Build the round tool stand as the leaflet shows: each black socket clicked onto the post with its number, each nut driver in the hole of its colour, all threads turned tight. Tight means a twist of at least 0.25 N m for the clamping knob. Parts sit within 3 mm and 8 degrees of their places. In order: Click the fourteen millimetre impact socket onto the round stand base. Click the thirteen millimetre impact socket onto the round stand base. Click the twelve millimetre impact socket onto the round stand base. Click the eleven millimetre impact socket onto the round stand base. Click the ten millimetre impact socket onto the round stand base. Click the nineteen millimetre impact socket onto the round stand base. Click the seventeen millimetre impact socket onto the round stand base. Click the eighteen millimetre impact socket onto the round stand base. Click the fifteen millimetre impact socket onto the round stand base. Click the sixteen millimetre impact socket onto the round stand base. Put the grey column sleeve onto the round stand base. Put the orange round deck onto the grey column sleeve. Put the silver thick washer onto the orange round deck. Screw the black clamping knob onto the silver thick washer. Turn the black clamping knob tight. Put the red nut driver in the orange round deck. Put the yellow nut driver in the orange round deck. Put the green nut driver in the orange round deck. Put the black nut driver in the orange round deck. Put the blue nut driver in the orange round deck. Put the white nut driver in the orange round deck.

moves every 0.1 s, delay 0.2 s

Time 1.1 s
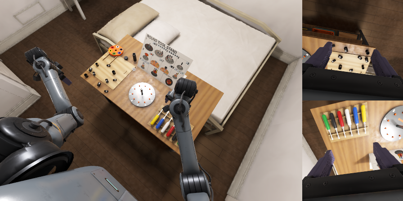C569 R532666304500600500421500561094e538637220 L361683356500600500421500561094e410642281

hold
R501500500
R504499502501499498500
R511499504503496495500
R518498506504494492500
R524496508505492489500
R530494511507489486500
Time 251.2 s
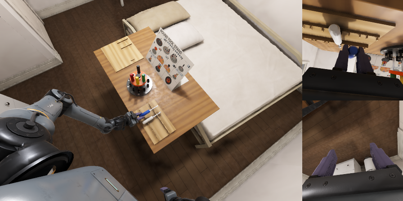C569 R520715189476597494526500403080e603614167 L487734312565566539449500586023e400627299

L522455513496512507500e493462530
L523460514496513508500
L522465515496514509500
L521469517496515510500
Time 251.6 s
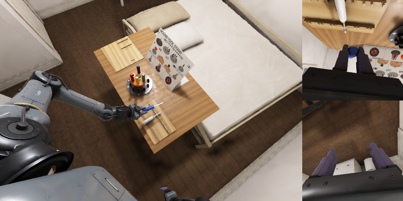C569 R520715189476597494526500403080e603614167 L496715317563574526463499593023e397612311

L520472518497516511500
L519474520497517512500
L518475521498518513500
L518476524499519514500
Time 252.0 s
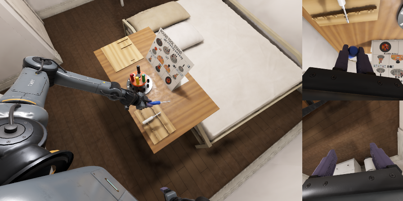C569 R520715189476597494526500403080e603614167 L504703324554584508486499599023e403603320

L517476526500520516500e546483522
L515476528501522518500
L513476532503525518500
L510479533505526519500
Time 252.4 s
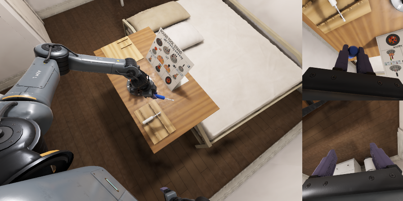C569 R520715189476597494526500403080e603614167 L511692335534594495517499598023e421596329

L507480535508527519500
L503481536510527519500
L498483537511527518500
L494485537513528516500
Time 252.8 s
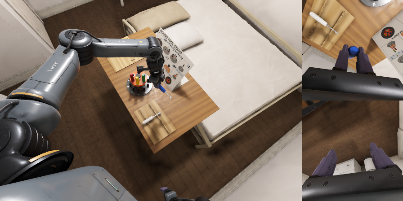C569 R520715189476597494526500403080e603614167 L514683350505600498555499583023e446587332

L490487538516529515500
L485490539518528513500e508483500
L481493540518528511500e495486503
L476496540519528509500e480488506
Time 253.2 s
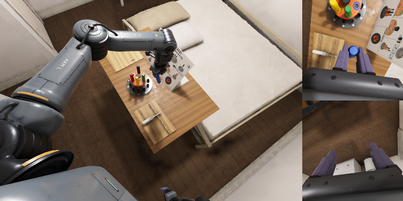C569 R521715189476597494526500403080e603614167 L509678367487596523585499553023e456579331

L472500538519527507500e469491507
L470505536518525504500e461494506
L469509532516522502500
L473514523512517501500e460507501
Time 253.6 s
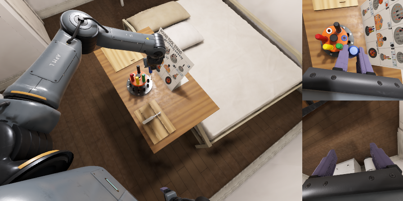C569 R520715189476597494526500403080e603614167 L498677383492585553599500514023e444575334

L480517515508512500500e471513498
L490519508505506499500
L496518504
L499511501e498509499
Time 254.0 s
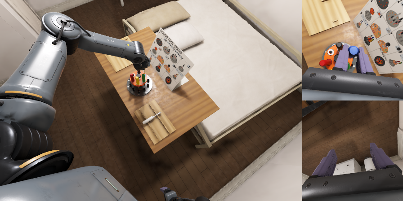C569 R520715189476597494526500403080e603614167 L489684391503577564600500496023e432579334

hold
hold
hold
L501499502500500501500
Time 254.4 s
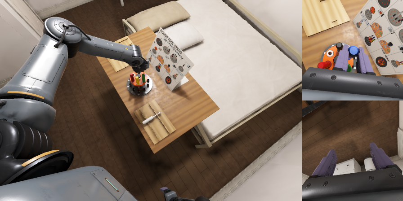C569 R520715189476597494526500403080e603614167 L489687391503576564600499496023e432581334

L501498504
L502500503
L501503501
hold
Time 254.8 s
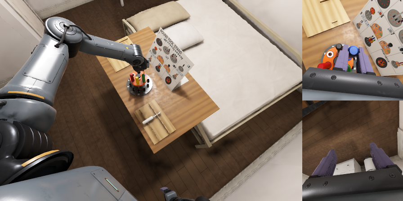C569 R520715189476597494526500403080e603614167 L489687392503576564600500496023e433581334

hold
hold
L499502499499500500500
L499504499
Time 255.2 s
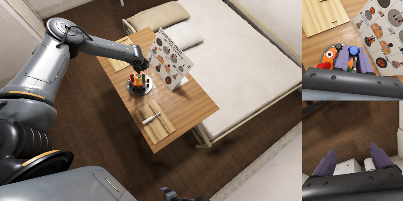C569 R520715189476597494526500403080e603614167 L489687392503576564600500496023e433581334

L499507500
L500510500
L500514499
L500517500
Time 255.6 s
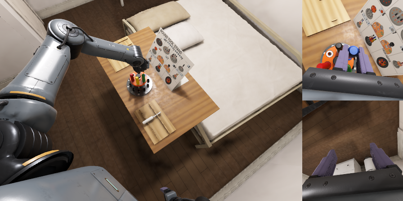C569 R520715189476597494526500403080e603614167 L489691392502577564600500496023e434583333

L500522500
L501525500
L500525499
L499522499
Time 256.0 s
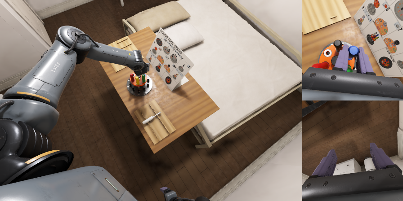C569 R520715189476597494526500403080e603614167 L489700392502577564600500496023e438589332

L499517500
L500512500
L500508500e500508497
L500506500e498508497
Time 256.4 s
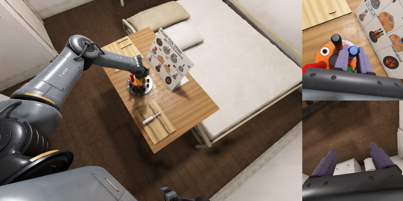C569 R520715189476597494526500403080e603614167 L489708392503577564600500496023e441595330

L500504500
L500502500
hold
hold
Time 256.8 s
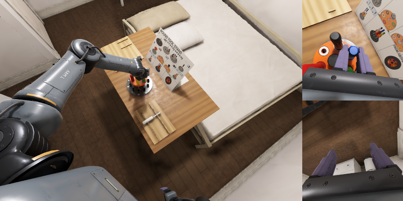C569 R520715189476597494526500403080e603614167 L489710392503577564600500496023e441597329

hold
L500500500500500500511
hold
hold
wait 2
